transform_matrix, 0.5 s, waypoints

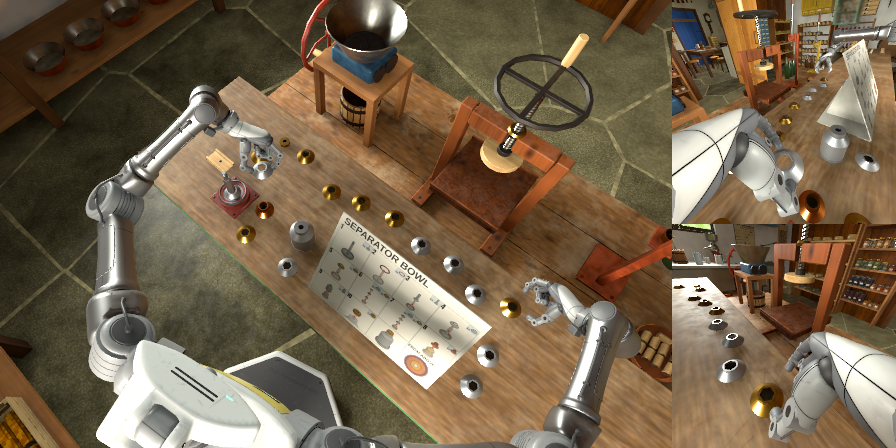R 635 -551 49, -19 46 -87, 93 36 -1, 38, tips 13 13 128, 16 88 128, 7 47 80, -11 44 71. L 643 262 161, -41 -29 -87, -60 80 1, 31, tips 14 -18 125, 16 -82 124, 7 -48 68, -11 -46 60. Base. Camera 173 -191 1155, 37 18 -91, 43 -90 0
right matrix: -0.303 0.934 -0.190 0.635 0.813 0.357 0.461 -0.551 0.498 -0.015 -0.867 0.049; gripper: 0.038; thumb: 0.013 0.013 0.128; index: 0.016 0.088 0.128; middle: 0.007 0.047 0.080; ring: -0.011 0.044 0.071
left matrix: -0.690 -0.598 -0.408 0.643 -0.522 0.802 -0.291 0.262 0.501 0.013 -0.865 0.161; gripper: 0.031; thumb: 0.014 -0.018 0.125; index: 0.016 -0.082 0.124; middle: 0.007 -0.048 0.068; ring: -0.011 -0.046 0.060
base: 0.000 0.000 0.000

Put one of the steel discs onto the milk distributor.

right matrix: -0.303 0.934 -0.190 0.635 0.813 0.357 0.460 -0.551 0.497 -0.015 -0.868 0.050; middle: 0.007 0.047 0.079; ring: -0.011 0.044 0.070
left matrix: -0.716 -0.556 -0.422 0.622 -0.488 0.831 -0.267 0.378 0.499 0.015 -0.866 0.180; gripper: 0.016; thumb: 0.016 -0.046 0.116; index: 0.021 -0.056 0.113; middle: 0.007 -0.048 0.069; ring: -0.012 -0.046 0.060
